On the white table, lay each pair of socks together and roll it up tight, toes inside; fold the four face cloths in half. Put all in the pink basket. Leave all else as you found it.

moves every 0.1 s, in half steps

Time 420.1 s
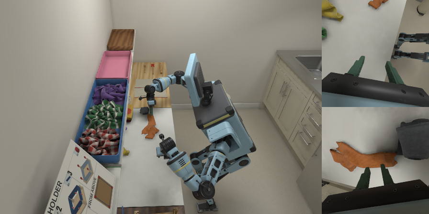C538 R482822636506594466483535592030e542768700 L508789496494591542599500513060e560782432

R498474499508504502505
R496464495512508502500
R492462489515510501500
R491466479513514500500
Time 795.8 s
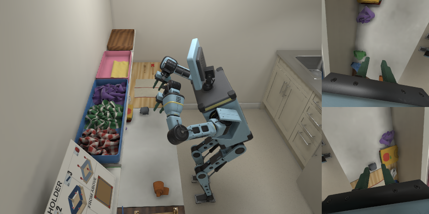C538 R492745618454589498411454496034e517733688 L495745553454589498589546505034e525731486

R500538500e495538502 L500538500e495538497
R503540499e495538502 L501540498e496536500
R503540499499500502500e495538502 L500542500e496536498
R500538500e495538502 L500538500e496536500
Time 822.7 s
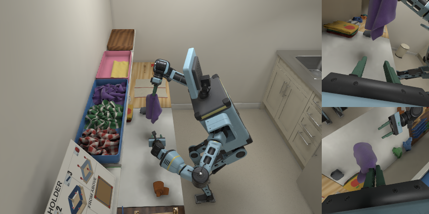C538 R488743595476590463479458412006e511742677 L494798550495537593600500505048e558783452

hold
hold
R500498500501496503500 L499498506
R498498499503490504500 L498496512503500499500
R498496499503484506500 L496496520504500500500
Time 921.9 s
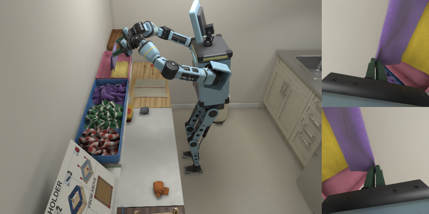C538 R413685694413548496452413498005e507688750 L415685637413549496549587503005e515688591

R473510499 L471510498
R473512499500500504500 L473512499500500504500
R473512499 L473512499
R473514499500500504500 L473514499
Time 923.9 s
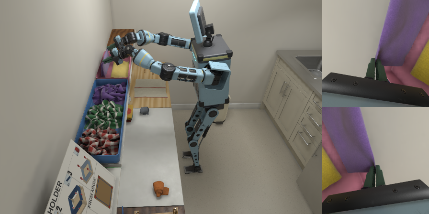C538 R394699693408539495461408499005e504698741 L397699636408540496540592502005e512697601

R504508500 L505510498
R511518501500500496500 L512518499499500497500
R518522501500500491500e501498514 L516522500500500491500
R525514500501500489500 L523516503501500489500
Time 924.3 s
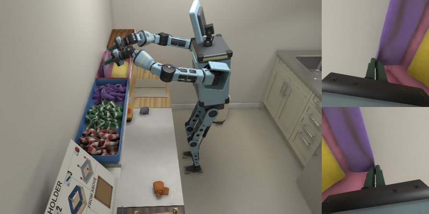C538 R396702693410542495458409499005e504698743 L399702636410543496542591502005e512698598

R530512500501500489500 L529514502499500488500
R531516501500500487500 L531516501500500487500e505492482
R530516500500500487500 L530514500501500485500e504490484
R529514502501500485500 L530514500501498485500
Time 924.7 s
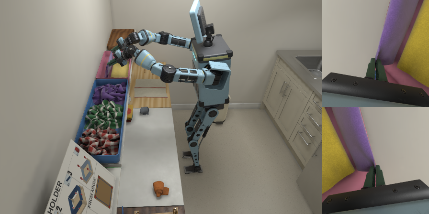C538 R402705693413550496450413498005e505698747 L405704636414550496550586503005e513697594

R530518500501500482500 L530520500500500484500
R530514500500500484500 L529516502500500484500
R531516501501500485500 L530516500501500485500
R529520502501500485500 L529520502501500485500
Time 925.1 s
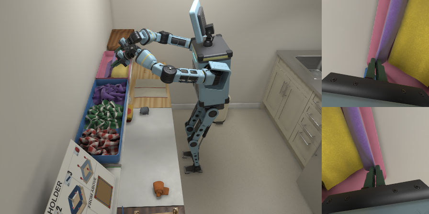C538 R409709693420560496440420498005e505697749 L412709637420560496560580503005e513697592

R527520501500500484500 L527520501500500484500
R527520501500500484500 L529520502500500484500
R527520501501500485500 L527520501501500485500
R527520501501500485500 L527522501501500485500
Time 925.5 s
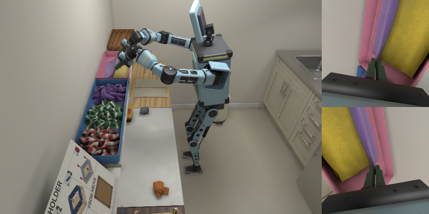C538 R415713694427569497431427497005e505698750 L417713637427569497569573503005e513698590

R527522501501500485500 L525522500500500484500
R527522501500500484500 L525522500500500484500
R527522501500500484500 L526522503501500485500
R524524502501500485500 L525524500501498485500
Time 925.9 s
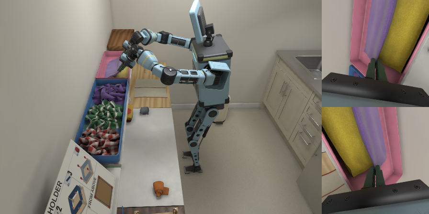C538 R420718694436576497424436497005e505699751 L423718637436577497576564504005e513699589

R525526500501500482500 L525526500501498482500
R523524499501500482500 L522524501501500482500
R518518501500498487500 L518520501500500487500
R512514502501500489500 L513514500501500489500
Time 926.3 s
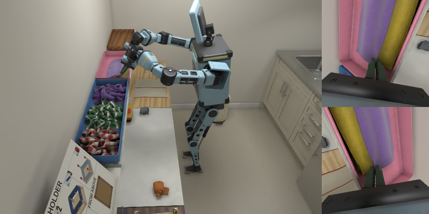C538 R425723694445583497417445496005e505700751 L428723637445584497583555504005e513700590

R506508501
L502502501499500497500
hold
L500500500
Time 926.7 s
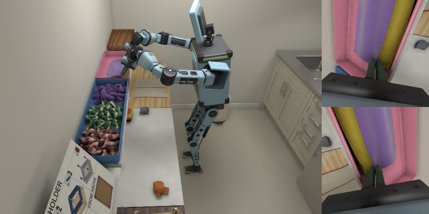C538 R426724694447585498415447497005e505700751 L429724638448585497585552504005e513700590

hold
hold
L498500499
R497500501500498500500 L496500500
R494500499 L494500499
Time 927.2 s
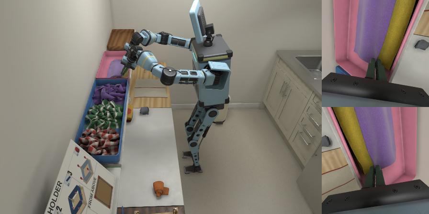C538 R426724694447585498415447496005e505700751 L428724637448585497585552504005e513700591

R493502501 L494500499499500502500
R494500499 L494500499
hold
R498500499 L497500501
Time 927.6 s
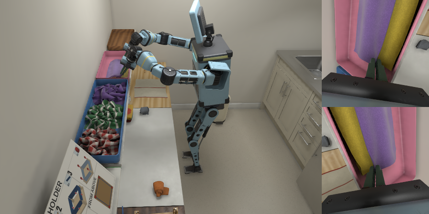C538 R424724694447585497415447496005e505700750 L427724637447585497585553504005e513700591

L499500502
hold
hold
R500500500500498500510 L500500500500502500510
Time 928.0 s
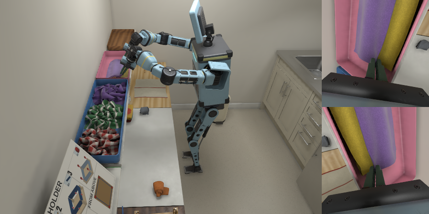C538 R424724694447585497415447496005e505700750 L427724637447585497585553504005e513700591

R500500500500498500507 L500500500500502500507
hold
hold
R500500500498502499508 L500500500500500500508
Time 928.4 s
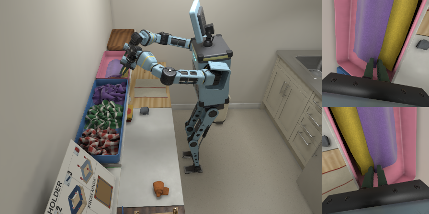C538 R424724694447585497415447495012e505700750 L427724637447585497585553503012e513700591

hold
R500500500500500500500
hold
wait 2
R504492500 L504494500
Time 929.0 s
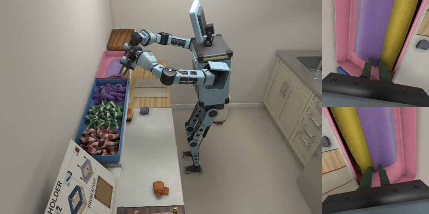C538 R424724694447585497415447496020e505700750 L427724637447585497585553503020e513700591

R507484499 L507486499
R512476499e504480502 L512476499
R513474500501500498503e504478502 L513474500500498500503
R512470502 L513470500
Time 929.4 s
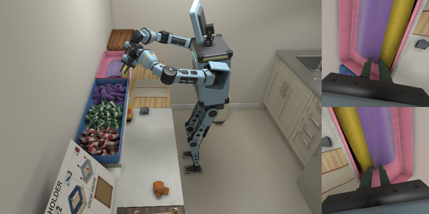C538 R427719694447585497415447496023e506697750 L429719637447585497584553504023e513698591

R511472501500500500504 L510472498500498500504
R507466499501500503500 L507466499502500501500e505476496
R507466499501500503503 L506468501502500501503
R505468498 L507468499501500503500
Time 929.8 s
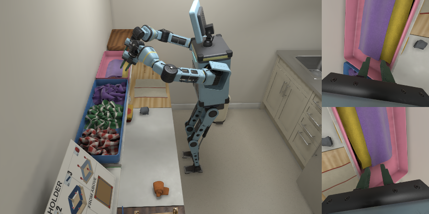C538 R428713694446584498416446496030e506694751 L431713637446584498584554505030e514694590

R504466500501500503504 L504468500499500502504
R504468500501500503500 L503468499499500502500
R504470500499500502500 L504470502499500502500
R502474501499500502500 L504476500501500503500
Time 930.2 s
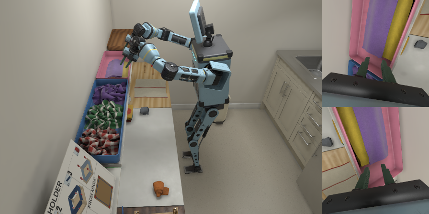C538 R430706694445584497417445496034e507691750 L432706637445584497583555504034e515690591

R500482500 L503482499
R500492500 L501490498
hold
hold
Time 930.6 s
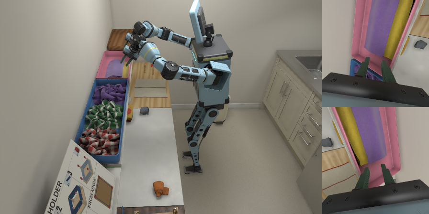C538 R430703694445583497417445496034e507689749 L433703637444583498583556505034e515689591

hold
R517498502501500503500 L514500499499500502500
R533498506 L531500496
R549498510501500503500 L550498495499500502500
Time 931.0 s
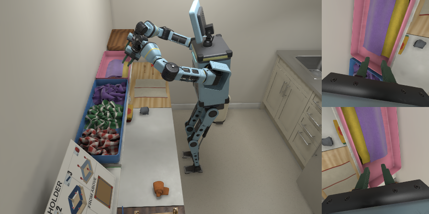C538 R434703695443582498418443496034e508690753 L437703637443582497582557504034e516690588

R558498511498500504500 L561498496498500504500
R563500513498500504500e516500550 L565500494
R562504515501500503500 L562506490501502503500
R559512516 L559514486
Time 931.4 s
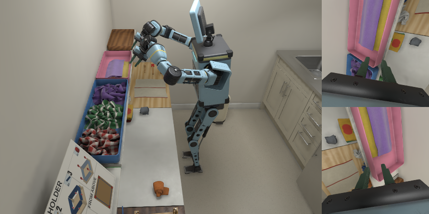C538 R448703699441580497420441496034e511690763 L451703635440580497580560504034e519691578

R555526516499500497500 L556526485500500496500
R553530519500500496500 L553532485
R551534523 L553534485500500496500
R551538523500500496500 L553538481e517514459
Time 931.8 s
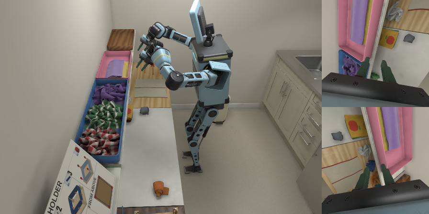C538 R459710703442581497419442496034e513694772 L462710632442582497582558504034e522695569

R549536522 L552536480500500496500
R539530516 L540530485
R526518511501500498500 L527518492
R512510507 L514510496
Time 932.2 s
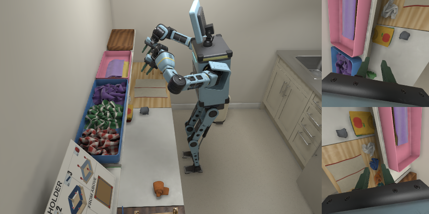C538 R467716706443582497418443496034e516698778 L470716629443582497582557504034e525698563

hold
hold
hold
hold
B500501500
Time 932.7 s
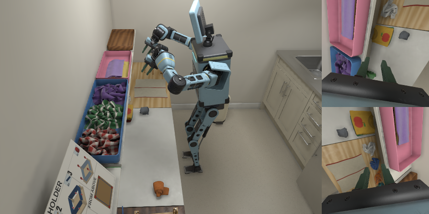C538 R467716707444583497418444496034e516698779 L470716629444583497583556504034e526698563

B500503500
B499505500
B499508500
B499511500
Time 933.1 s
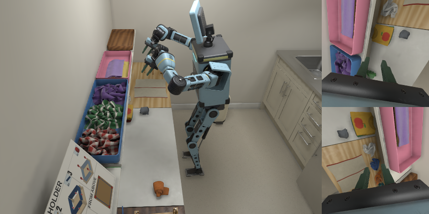C538 R467716704444583497418444496034e516698777 L471716627444583497583556504034e526698561

R501500498 B498514500
B497517500
B497519500
B497521500
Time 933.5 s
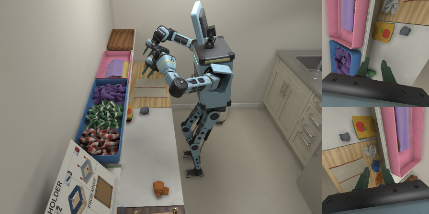C538 R469716698444583497418444496034e518698770 L472716620444583497583556504034e527698554

B497524500
B497526500
B497528500
B496530500
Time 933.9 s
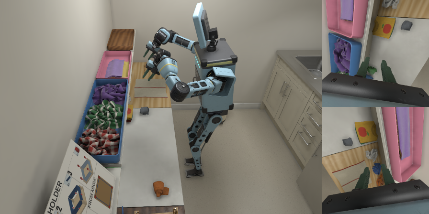C538 R471716685444583497418444496034e520698759 L474716608444583497583556504034e529698543

B496532500
B496534500
B495535500
B495536500
